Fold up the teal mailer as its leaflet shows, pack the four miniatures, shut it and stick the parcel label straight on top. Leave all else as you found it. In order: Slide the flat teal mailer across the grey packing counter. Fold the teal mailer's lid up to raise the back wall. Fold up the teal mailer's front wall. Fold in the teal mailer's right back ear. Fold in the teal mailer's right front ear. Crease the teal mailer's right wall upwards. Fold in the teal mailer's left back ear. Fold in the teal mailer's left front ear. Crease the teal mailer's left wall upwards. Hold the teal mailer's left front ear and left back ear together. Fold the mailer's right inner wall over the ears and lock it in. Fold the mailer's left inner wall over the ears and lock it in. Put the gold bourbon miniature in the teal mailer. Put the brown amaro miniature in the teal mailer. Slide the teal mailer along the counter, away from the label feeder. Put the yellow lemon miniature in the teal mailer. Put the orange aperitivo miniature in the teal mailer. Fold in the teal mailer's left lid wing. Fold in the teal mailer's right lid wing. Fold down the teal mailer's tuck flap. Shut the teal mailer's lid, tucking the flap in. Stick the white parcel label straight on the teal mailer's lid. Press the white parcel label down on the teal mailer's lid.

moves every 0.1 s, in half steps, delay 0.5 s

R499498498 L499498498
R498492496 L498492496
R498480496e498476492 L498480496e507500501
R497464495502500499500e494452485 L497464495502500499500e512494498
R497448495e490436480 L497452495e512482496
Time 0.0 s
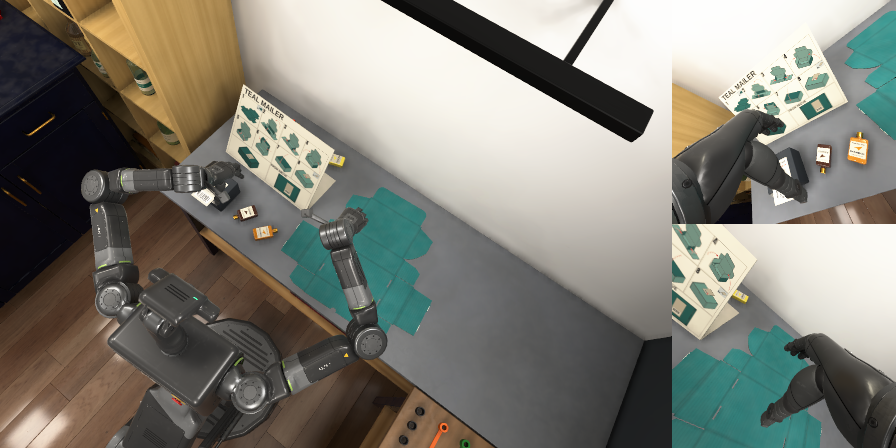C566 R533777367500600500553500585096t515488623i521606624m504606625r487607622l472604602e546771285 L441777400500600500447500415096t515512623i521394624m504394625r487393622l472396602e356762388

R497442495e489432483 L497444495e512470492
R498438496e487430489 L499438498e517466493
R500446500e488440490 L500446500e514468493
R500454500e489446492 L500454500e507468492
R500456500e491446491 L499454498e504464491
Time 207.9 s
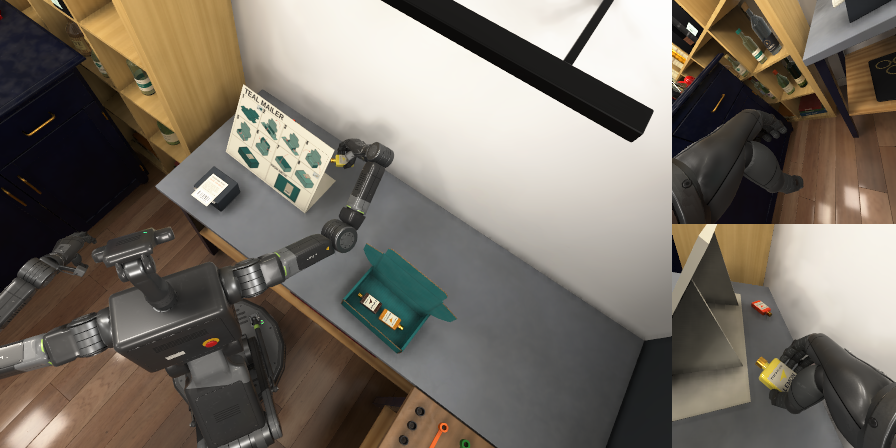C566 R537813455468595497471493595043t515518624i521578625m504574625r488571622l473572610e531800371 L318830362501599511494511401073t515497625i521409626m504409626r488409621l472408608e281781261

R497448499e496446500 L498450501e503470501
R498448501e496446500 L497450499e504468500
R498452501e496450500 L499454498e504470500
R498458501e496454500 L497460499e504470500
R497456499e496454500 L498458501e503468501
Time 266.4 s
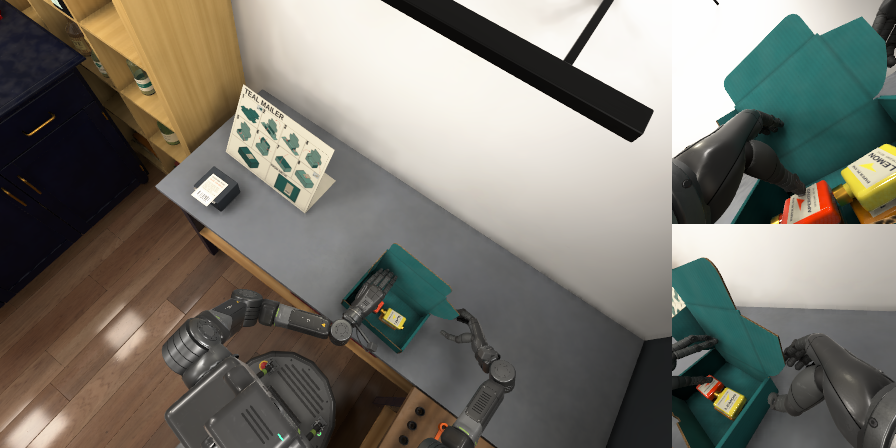C566 R618809301432565534545500589052t515513624i521580625m504581625r488581622l473583609e587769209 L570817331549567555456574449096t515506625i521395624m504395625r487393622l472396602e458801312

Lt501523490m500497500
Lt501523490
hold
hold
hold
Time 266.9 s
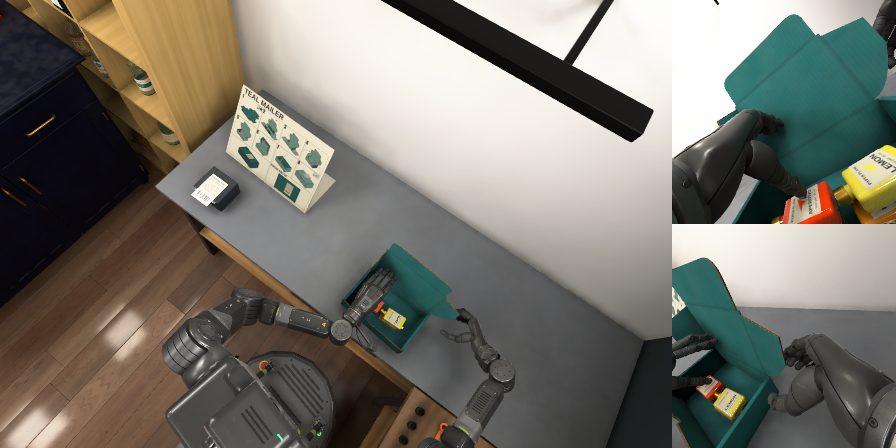C566 R618809301432565534545500589052t515513624i521580625m504581625r488581622l473583609e587769210 L570817330549567555456574449096t515509624i521395624m504394625r487393622l472396602e458801312

Lt501520491
Lm500498499
Lt501518491
hold
Lt501517492
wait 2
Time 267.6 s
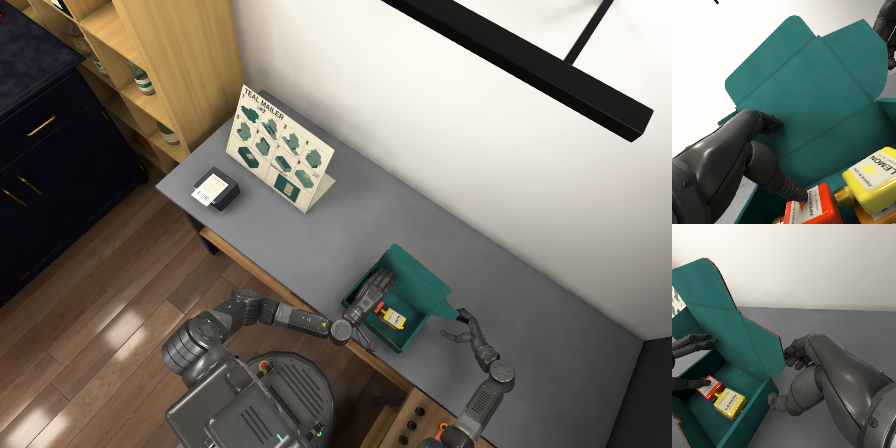C566 R618809301432565534545500589052t515513624i521580625m504581625r488581622l473583609e587769210 L570817330549568555456574449096t516513623i521395624m504393626r487393622l472396602e458801312

hold
R495498491 Lt500516493
R488498481500502500500 Lm500499500
R475498473498512501500
R460498471498524501500 Lt500515493
R449496475500530500500e492518385 Lm500500501
R440494484500532500500 Lt501514494
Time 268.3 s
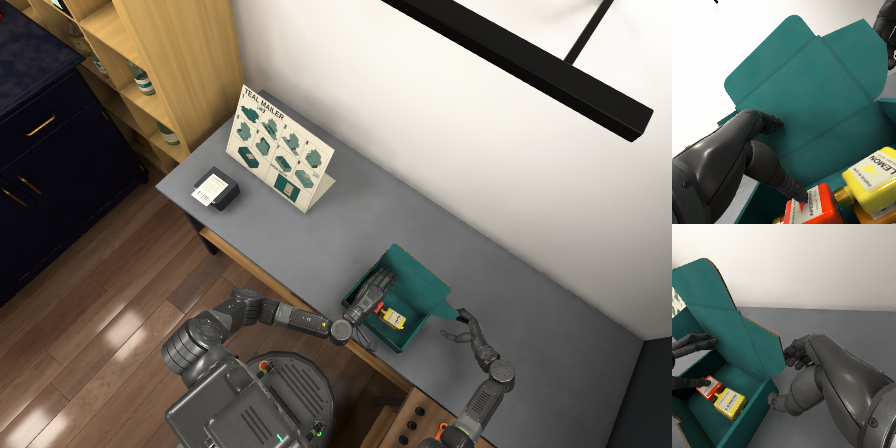C566 R618809301432565534545500589052t515513624i521580625m504581625r488581622l473583609e587769210 L570817330549568555456573449096t516513623i521395624m504393625r487393622l472396602e458801312

R438494498500532500500i500496500
R438492510501532502500i500495500 Lt501514494
R441494521501532502500i501495500 Lt501514494
R444494531501530502500i501495500 Lt501513494m500501500
R449496540500530500500
